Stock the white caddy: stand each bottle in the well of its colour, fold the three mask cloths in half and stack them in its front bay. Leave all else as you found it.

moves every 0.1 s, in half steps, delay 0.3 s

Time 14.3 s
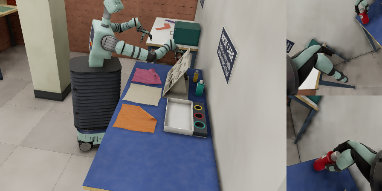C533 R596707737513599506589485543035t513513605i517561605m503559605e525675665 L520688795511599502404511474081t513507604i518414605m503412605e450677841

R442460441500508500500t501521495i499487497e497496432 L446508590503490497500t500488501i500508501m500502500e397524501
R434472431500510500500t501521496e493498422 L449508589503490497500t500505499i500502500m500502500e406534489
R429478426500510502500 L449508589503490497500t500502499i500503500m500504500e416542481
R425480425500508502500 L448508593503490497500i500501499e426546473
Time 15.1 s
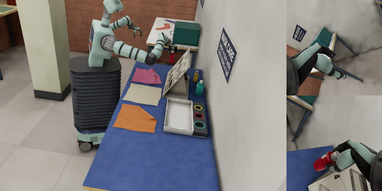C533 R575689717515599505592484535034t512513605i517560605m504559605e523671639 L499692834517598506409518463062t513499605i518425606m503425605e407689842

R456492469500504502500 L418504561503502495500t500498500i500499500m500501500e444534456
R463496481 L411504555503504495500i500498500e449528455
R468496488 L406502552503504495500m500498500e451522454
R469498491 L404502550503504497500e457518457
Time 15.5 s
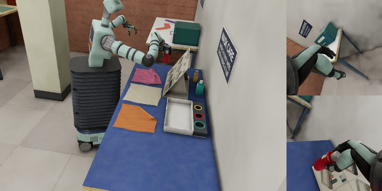C533 R562686705515599505594484530034t512513605i517560605m504559605e519669625 L484694852520598508411522460056t513495605i518427605m503426605e394697833

R469498491500500502500 L405502548501506496500m500499500e463512463
R469498491 L405502548501506494500e468508468
R469498491t502521496 L405502548501506494500e473504475
R471496491 L405502548501506494500e477498482
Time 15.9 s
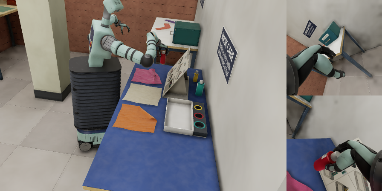C533 R554686702515599505594484529034t512513605i517560605m504559605e517667622 L464694864524596510411526464057t513495605i518426605m503426605e382702823

R471496491 L409502547503506495500e482492490
R473496492 L416502542503506497500e486490497
R477498493 L428502535501506496500
R483498494 L449500525
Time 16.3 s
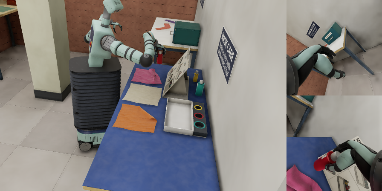C533 R548686700514599504595485529034t512513605i517560605m504559605e516665619 L444695875530595510410531468057t513495605i518426605m503426605e376703817

R491496496 L470498514500502498500
R495496497 L485498505
hold
hold
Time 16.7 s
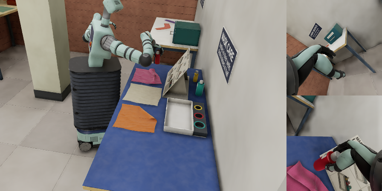C533 R543686699514599504595485529034t512513605i517560605m504559605e515664617 L428696884533594510410535472057t513495605i518426605m503426605e373700817

hold
B500500499
B500501494
B500503488
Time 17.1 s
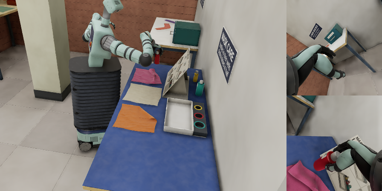C533 R543686699514599504595485529034t512513605i517560605m504559605e515664617 L426696884534594510410535473057t513495605i518426605m503426605e372700817

B499505481
B499506475
B499507469
B499509463
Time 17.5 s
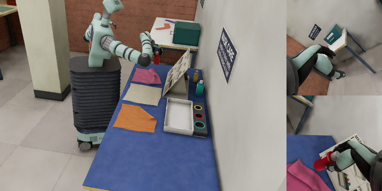C533 R542686696514599504595485527034t513513605i517560605m504559605e513664616 L431696885534594509410535475057t513495605i518426605m503426605e374700818

B499510457
B498511451
B498512446
B498514442
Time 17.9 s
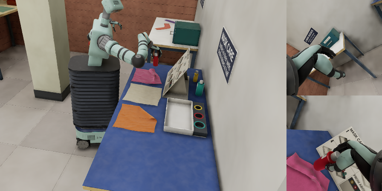C533 R539686687515599503597485517034t513513605i517560605m504559605e502664610 L447696886535594506408535485057t513495605i518426605m503426605e383700825

B499515438
B499515433
B498516429
B498517426
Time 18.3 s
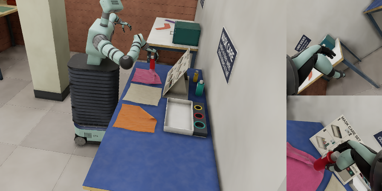C533 R531686672515599500599485500034t513513605i517560605m504559605e483664603 L475696883535594500406535501057t513495605i518426605m503426605e400700834

B498518424
B498519421
B498519419
Rt503521495m500493497 B498519418
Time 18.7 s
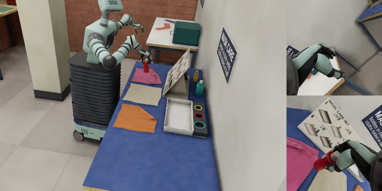C533 R517686654515599497596485478034t513513605i517560605m504559605e455664598 L509696873534594492409535521057t513495605i518426605m503426605e425700841

B498519417
B499519417
B499519417
B498519418
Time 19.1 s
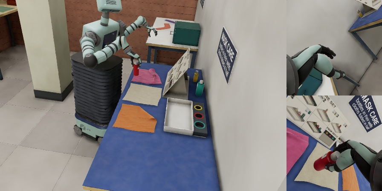C533 R497686639513599493588485454034t513513605i517560605m504559605e424664600 L544696853531594484417535544057t513495605i518426605m503426605e455700843

B498519419
Rt500520496i500487497m500494498 B498519421
B498518423
B498517426
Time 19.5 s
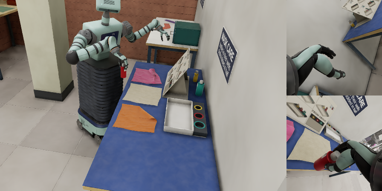C533 R474686629511599490573485434033t514513604i517561605m504558605e392664609 L574696823526594476431535563057t513495605i518426605m503426605e485700837

B498516429
B498516432
B499515436
B499514440
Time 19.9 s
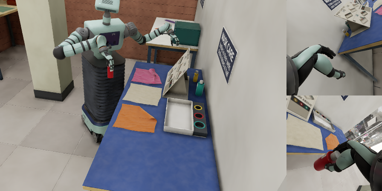C533 R451686625508599488556485418034t514513604i518561605m503558605e367664626 L593696791519594471448535578057t513495605i518426605m503426605e510700825

B498513445
B498511450
B499510456
Rt499521496 B499509462
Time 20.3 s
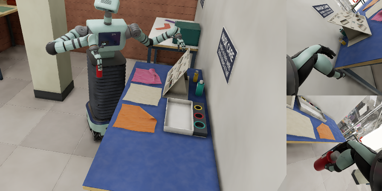C533 R431686626506599486539485409034t514513605i518561605m503558605e349664643 L603696761513594468464535586057t513495605i518426605m503426605e529700810

B499508467
B499506473
B499505479
B500503486
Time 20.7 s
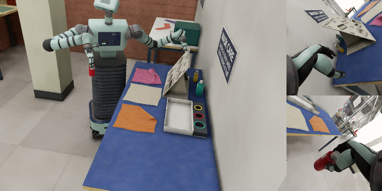C533 R418686629504599486527485405034t513513605i518561605m503559605e338664658 L607696740509594466475535590057t513495605i518426605m503426605e540700798

B500502493
hold
hold
Rt502521496
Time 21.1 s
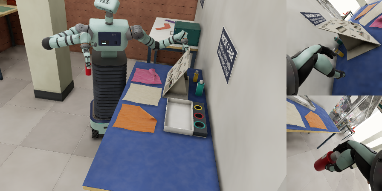C533 R413686631503599485521485403034t512513605i518560605m503559605e334664665 L607696731507594466480535592057t513495605i518426605m503426605e544700791

hold
hold
L503498495
L509498486498504500500
L521500472496506499500
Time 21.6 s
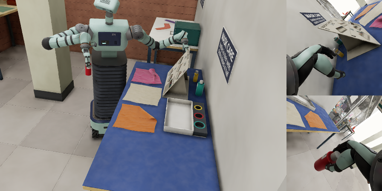C533 R413686631503599485521485403034t512513605i518561605m503559605e334664666 L607696731507594466480535592057t513495605i518426605m503426605e545700791

L530502460496508499500
L536504451494510499500
L542504444492510498500
L543504440494510499500e542490432
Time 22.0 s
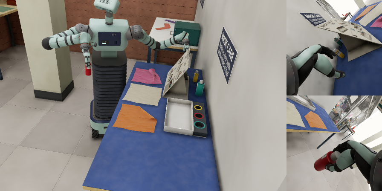C533 R413686631503599485521485403034t512513605i518561605m503559605e334664666 L610696727506593464483536592057t513495605i518426605m503426605e548700788

L541504440495510497500
L533504436495510497500
Rt503521496 L524504434497508497500
L514504431497504497500
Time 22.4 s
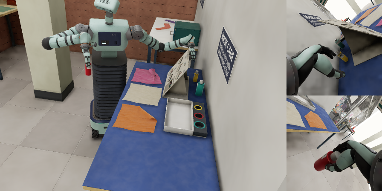C533 R413686631503599485521485403034t512513605i518561605m503559605e334664666 L619698715503591460490540591057t513495605i518426605m503426605e556697775

L504506429498502500500
L497506425
L495506425500502498500
L495504433
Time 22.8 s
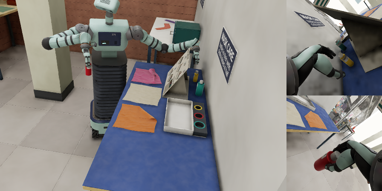C533 R413686631503599485521485403034t513513605i518561605m503559605e334664666 L625700700501590457497543590057t513495605i518426605m503426605e562695762

L494502445
L496502462498500500500
L497500477
hold
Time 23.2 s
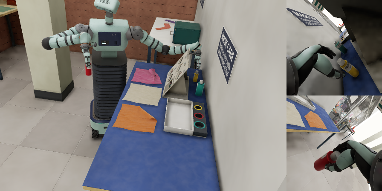C533 R413686631503599485521485403034t513513605i518561605m503559605e334664666 L625702683501590457498543590057t513495605i518426605m503426605e564694752

hold
L498496501
hold
hold
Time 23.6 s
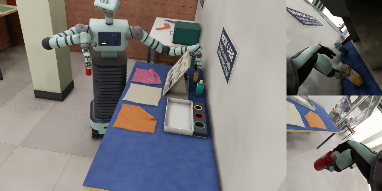C533 R413686631503599485521485403034t513513605i518561605m503559605e334664666 L625703677501590457498543590057t513495605i518426605m503426605e564694748

hold
Rt500521496m501494499
L495494503
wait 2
L498496501
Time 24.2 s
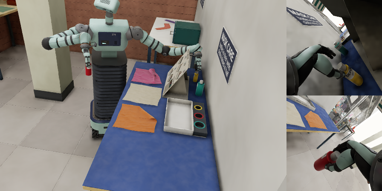C533 R413686631503599486521485403034t513513605i518561605m503559605e334664666 L625703677501590457498543590057t513495605i518426605m503426605e564694748

hold
L498498501502500500500
L498502501504500501500
Rt502521496m500493498 L500508500508500500500i500501500
L500516498515502499500
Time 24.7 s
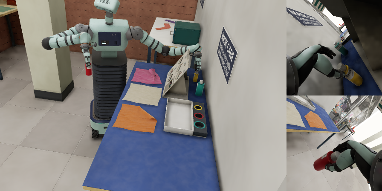C533 R413686631503599485521485403034t512513605i518561605m504559606e334664666 L624703677501590457498543590057t513495605i518426605m503426605e564694748

L500522498516502500500t500499500
L499524498518502500500t500494500i500504500m500502500
L498524500520502501500t500498500i500502500e503492480
L498524500518500500500t500496500i500505500m500505500
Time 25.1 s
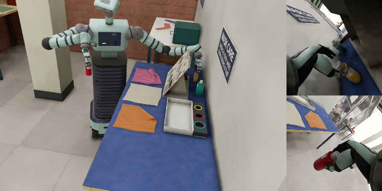C533 R413686631503599485521485403034t512513605i518561605m504559606e334664666 L625706677500593463499537593057t513495605i518426605m503426605e565693747

L498520500515500499500t500496500i500505500m500505500
L498512501511502498500m500505500
L498504501506500499500t500496500m500501500
Lt500490499i500506500m500503500
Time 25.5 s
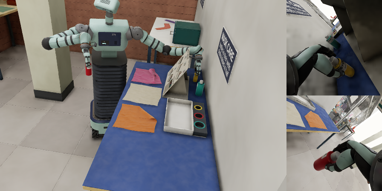C533 R413686631503599486521485403034t512513605i518561605m504559606e334664666 L625713677500597476499524597051t513492605i518429605m504428605e566691744

Lt500498500i500502500m500501500
Lt500502500i500499500
Lt500498500i500504500m500505500
Lt500496500
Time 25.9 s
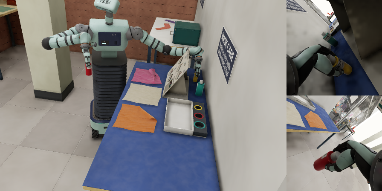C533 R413686631503599485521485403034t512513605i518561605m504559606e334664666 L625715677500598482500518598041t513487605i518434605m504432605e566690743

Lm500505500
Rt503521496 Lt500496500i500505500m500505500
Lt500501500i500501500m500505500
Lm500505500
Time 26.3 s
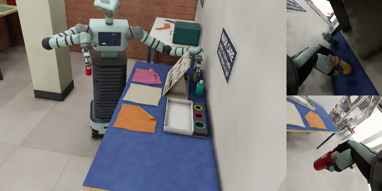C533 R413686631503599485521485403034t512513605i518561605m504559606e334664666 L625715677500598482500518598035t513484604i518438605m504436605e566690743

Li500499500m500505500
Lt500494499i500504499m500501499
Lt500487498i500508499m500501499
Lt500488498i500507499
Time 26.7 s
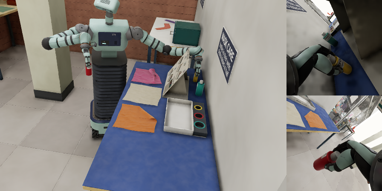C533 R413686631503599485521485403034t514513605i518561605m504559606e334664666 L625715677500598482500518598032t513484605i518440606m504441605e566690743

Lt501488498i500507499m500502499
Lt501488498i499508498m500504499
Rt500521495 Lt501487497i499509497
Lt501486497i499510498m500505499
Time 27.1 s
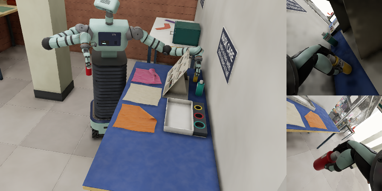C533 R413686631503599485521485403034t514513605i518561605m504559606e334664666 L625715677500598482500518598029t513482604i518441606m504441605e566690743

Li500510498
L497492503
L498486508
L499478520
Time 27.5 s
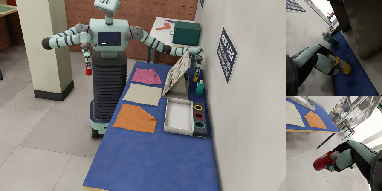C533 R413686631503599485521485403034t513513605i518561605m504559606e334664666 L625715677500598482500518598028t513482604i517441605m503442605e566690743

L501470533
L501466548
L503466560502498500500t502484496i499511497m500505498
L503468568t502482495i499512496m500506498
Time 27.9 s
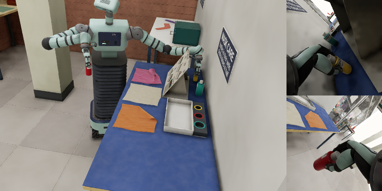C533 R413686631503599486521485403034t513513605i518561605m504559606e334664666 L625713679500598482500518598028t513482604i518441605m503442605e566690745

L502472570500498500500t502480495i499513496
L498474569500496500500
L492472570500494500500
L482470568500494500500
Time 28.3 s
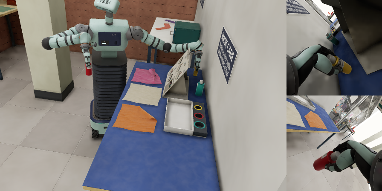C533 R413686631503599485521485403034t513513605i518561605m504559606e334664666 L626707691500598483499517598027t513482604i517442605m503443605e567688754

L473470564500492500500
L466468560500490500500
L462466559500490500500e475510554
L461468555500492502500
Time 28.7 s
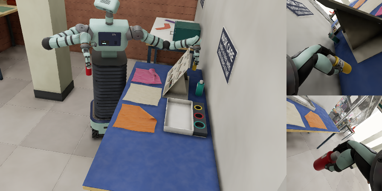C533 R413686631503599486521485403034t513513605i518561605m504559606e334664666 L625701706501598482495518598027t513482605i517442605m503443605e565688766

L464472547500492502500
L473478537502494500500
L482484527502496500500
L488490516500498502500
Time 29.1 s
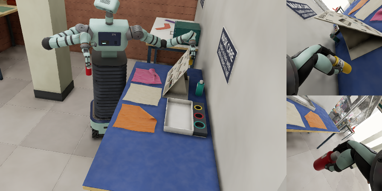C533 R413686631503599485521485403034t513513605i518561605m504559606e334664666 L617695719503598482487518598027t513482605i517442605m503443605e559690779

hold
hold
hold
hold
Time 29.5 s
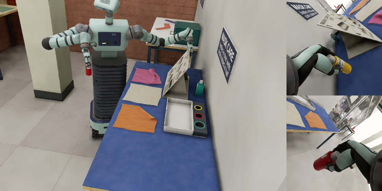C533 R413686631503599485521485403034t513513605i518561605m504559606e334664666 L613692725503598483484518597027t513482605i517442605m503443605e556689785

hold
B502498502
B505494506
B508490510
B511486514
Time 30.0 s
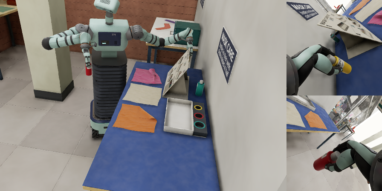C533 R413686631503599485521485403034t513513605i518561605m504559606e334664666 L613692725503598483484518597027t513482605i517442605m503443605e556689785

B514482518
B517478522
B520474526
B524471530
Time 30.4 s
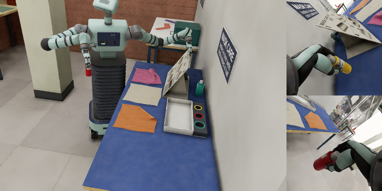C533 R413686626503599486524485404034t513513605i518561605m504559606e333664659 L611692726503598483481518597027t513482605i517442605m503443605e552689785

B527468533
B529464536
Lt500480495 B532461539
B535459543
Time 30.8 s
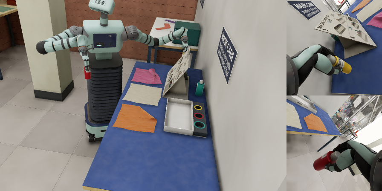C533 R414686615505599486531485406034t513513605i518561605m504559606e331664640 L603692729505598483473518595027t513482605i517442605m503443605e540689783

B537457545
B538454547
B540451550
B543450553
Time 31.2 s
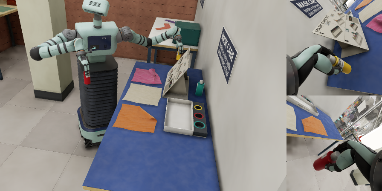C533 R417686596506599486542485411034t513513605i518561605m504559606e332664612 L591692733507598484462518591027t512481605i517442605m503443605e522689779

B544449554
B545447555
B546445556
B547445557
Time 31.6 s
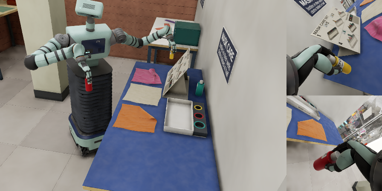C533 R425686573508599488556485418034t513513605i518561605m504559606e338664576 L575691735509598485449518584027t512481605i517442605m503443605e500689770

Lt502480494 B547445558
B547445558
B548445557
B548445557
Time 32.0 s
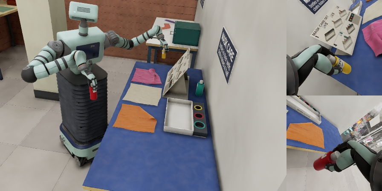C533 R437686549510599489569485429034t513513605i518561605m504559606e352664537 L557692735512598487435518574027t512481605i517442605m503443605e477689756

B547445557
B545446556
B544448554
B543449553
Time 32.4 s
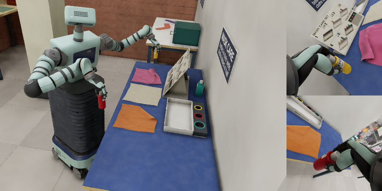C533 R454686527512599491581485443034t513513605i518561605m504559606e372664500 L540692731514598489423518561027t512481604i517442605m503443605e457689738

B542451551
B540453549
B538455547
B536457544
